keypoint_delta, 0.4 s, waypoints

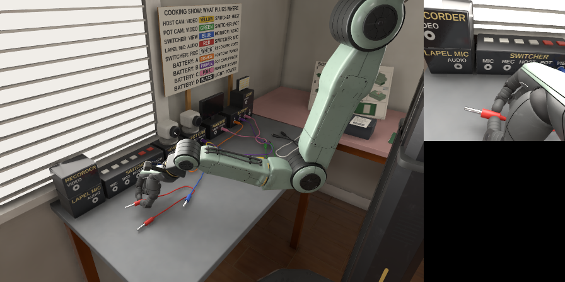R -224 601 665, -36 88 -31, -50 9 86, 0, tips 22 42 128, 25 68 130, 8 54 76, -14 52 68. Base. Camera 635, 0 48 88, 100 -1 0

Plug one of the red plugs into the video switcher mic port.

R492483492472499529488502543t503521488i503480487m500499500r500499501 B500500500
